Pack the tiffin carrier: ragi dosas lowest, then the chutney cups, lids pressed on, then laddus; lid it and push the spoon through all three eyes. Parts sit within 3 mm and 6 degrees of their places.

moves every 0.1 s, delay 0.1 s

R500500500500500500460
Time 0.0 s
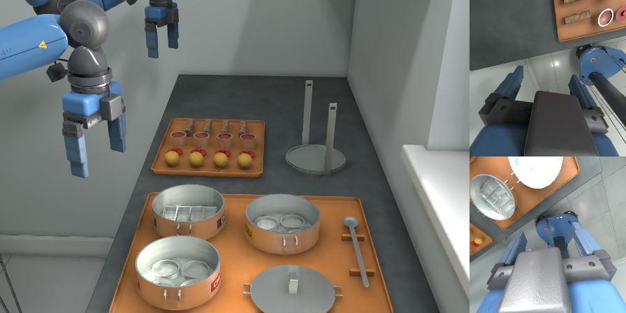C527 R445614469500600500456500410094e366571463 L453619647500600500456500410094e397573591

R496500497500499500460 L498499494
R489501493500496500460 L496498486500500499500
R478502485500492499460 L492496473500500498500
R467503476499489499464 L488494459500500498500
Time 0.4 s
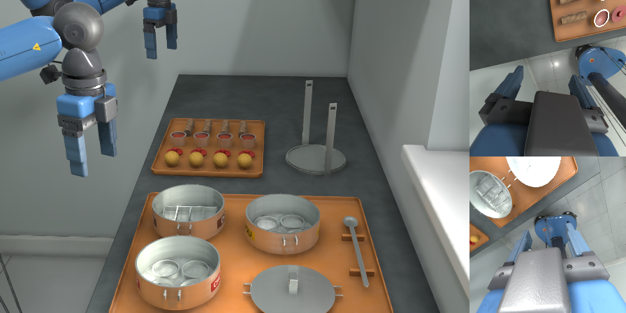C527 R442614467500600500460500408064e364572462 L452619643501600500456501410094e396574589

R460504471499487499500 L486492451501500497500
R458504471500486499500 L485492449501500496500
R458505471500486499500 L486493449501500496500
R459505471499486500500 L487494450501500496500
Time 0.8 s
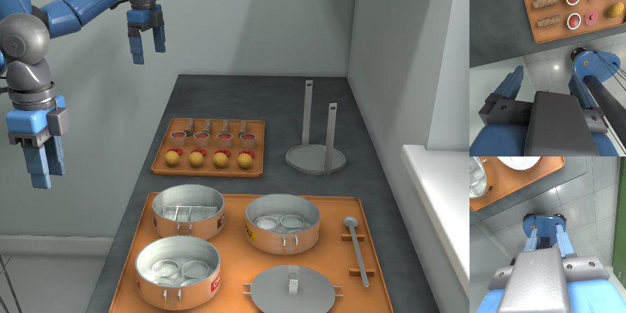C527 R426616456502600500476500403035e349581458 L446616625505600502456504410094e385582575

R461504473499486500500 L487494450500500496500
R465504476499487499500 L487494450500500496500
R472504481499490499500 L486494449500501497500
R481502487499494500500 L486494449499501497500
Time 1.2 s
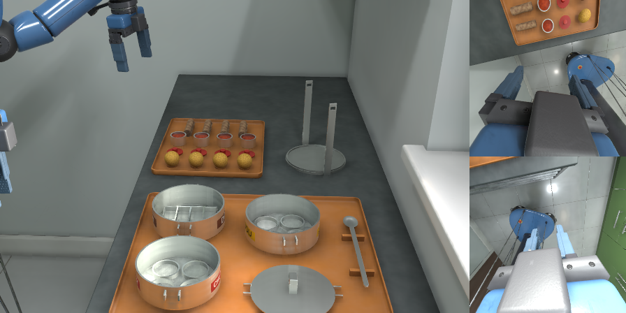C527 R407618444504600499499499400035e332586456 L439613600512599503456509410094e371587561

R490501493500497501500 L486494449499500497500
L487494449499500498500
R501500499500500500500 L488494451499500499500
L488494455
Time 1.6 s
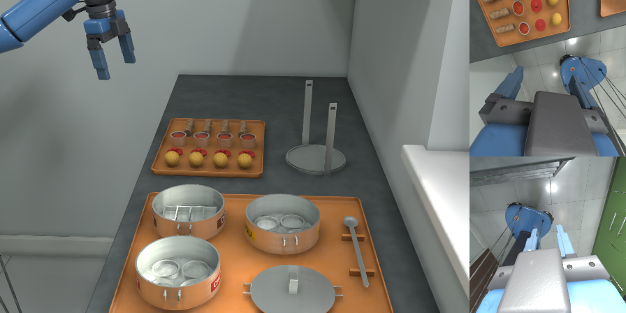C527 R403619441504600500504499400035e327586456 L432610577516599503456510411094e356587554

L490496464499500499500
L493498476
L497499487
L500499495499500500500
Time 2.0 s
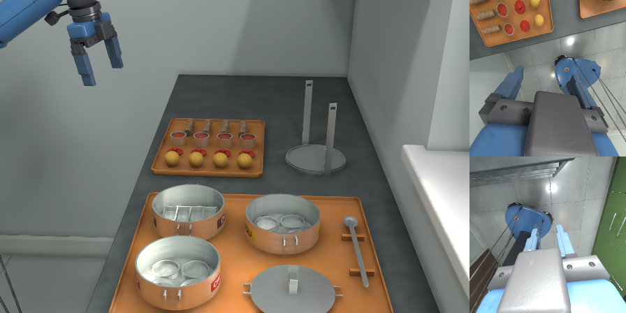C527 R404619441504600500504499400035e327586456 L428608564517598503457510410094e347586554

hold
hold
hold
B501502502
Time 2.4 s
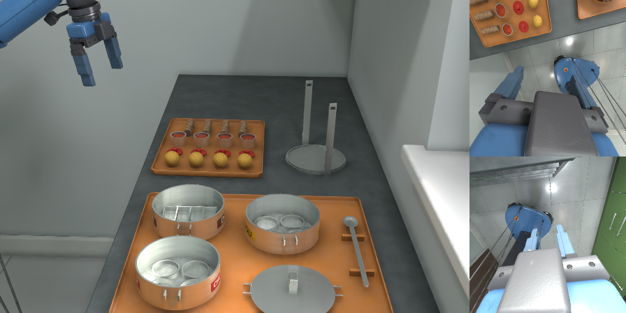C527 R404619441504600499504499400035e327586456 L428608563517599502457509410094e347586554

B504508507
B508517513
B512525520
R504500504 L504503504 B515533526
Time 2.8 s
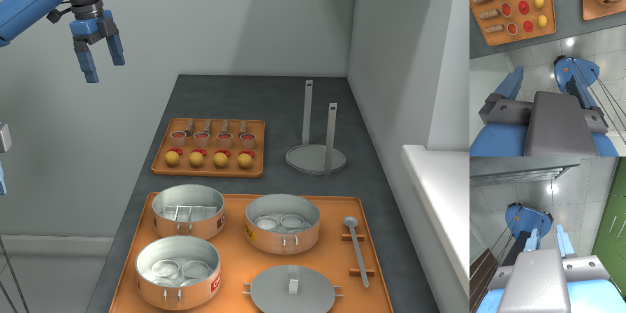C527 R409619445505600500506500400035e332586459 L430607568518598503459510409094e349586557

B518540532
B521546537
B523550541
B524555544
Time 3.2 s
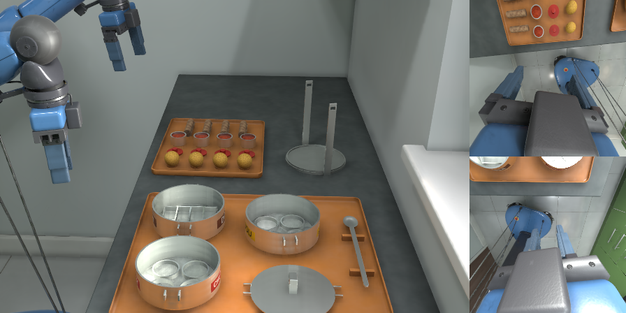C527 R432619469504600500517499401035e351586472 L441608594517598504469509405094e360586572

B525559548
B526561550
B527562550
B527562550
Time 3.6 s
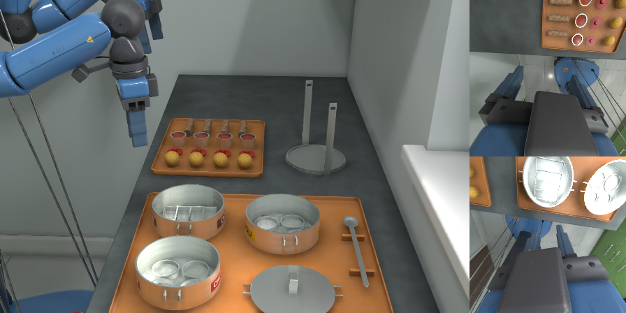C527 R456619500504600501529500404035e379586496 L448608625516598507481510402094e372586596

B527561550
B526559548
B524556545
B522552542
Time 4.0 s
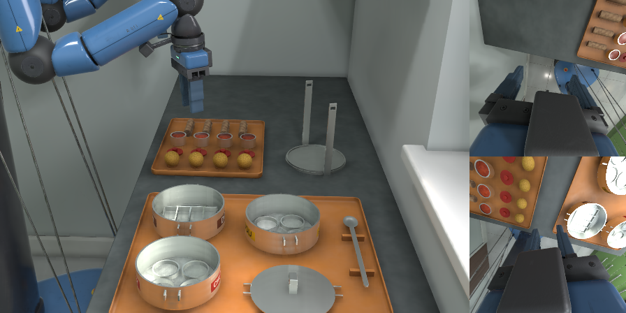C527 R482619547504600501545499411035e403586525 L453608668515599509498509400094e382586622

B521546538
B518540533
B515533528
B512526522
